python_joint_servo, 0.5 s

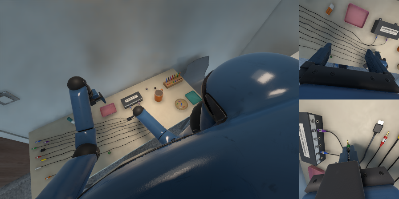R joints -8 -4 90 -15 -68 92, 472 -213 58, 33 -20 -92, -94 -20 -29, 8. L joints -20 31 85 1 -114 -159, 578 31 288, 4 -4 -100, 0 -100 4, 94. Torso joints 788. Base. Camera 86 -39 940, 44 -30 -85, -57 -82 0
right.servo_j([-0.143, -0.076, 1.563, -0.263, -1.190, 1.604])
right.gripper.move(0.008)
left.servo_j([-0.344, 0.545, 1.491, 0.026, -1.985, -2.782])
left.gripper.move(0.094)
torso.move(0.788)
base.move(0.000, 0.000, 0.000)

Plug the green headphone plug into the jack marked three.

right.servo_j([-0.109, -0.105, 1.573, -0.228, -0.962, 0.990])
right.gripper.move(0.000)
left.servo_j([-0.344, 0.545, 1.490, 0.025, -1.984, -2.782])
